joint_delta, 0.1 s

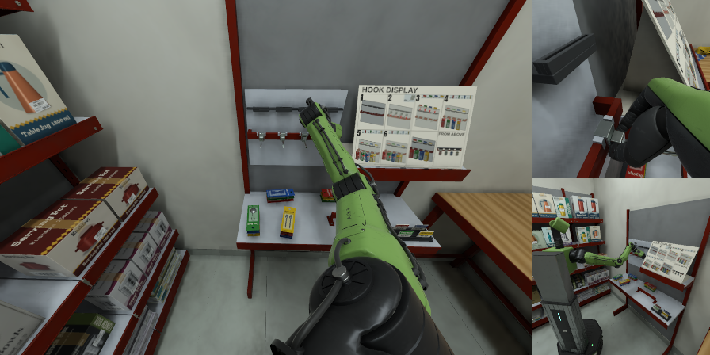R joints 41 62 69 -98 111, 443 -752 387, 43 -45 -78, -72 -69 1, 6, tips 15 33 124, 15 61 125, 7 45 62, -10 43 56. Torso joints 745. Base. Head -44 38. Camera 111 -60 733, 56 -55 -62, -70 -71 0

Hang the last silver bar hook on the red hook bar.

R501500498501500502t500498500i500501500r500500500 B500500500 E500500
